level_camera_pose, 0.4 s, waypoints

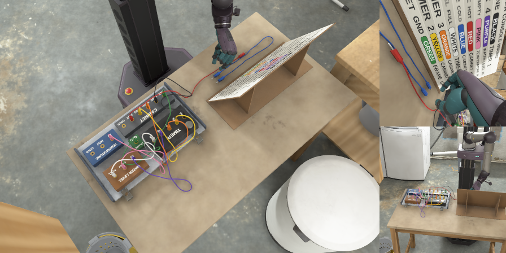R 54 1091 708, -47 79 -40, 65 0 -76, 11, tips 15 28 124, 15 65 125, 7 43 74, -10 40 66, -21 39 59. Base. Camera 1149, -5 92 38, 100 5 0
R513773427453579460565500424011t500500500i500500500m500500500r500500500l500500500 B500500500

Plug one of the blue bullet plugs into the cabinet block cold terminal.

R513775426449575457564499424007t500504500i501497500m500500499r500501499l501500500
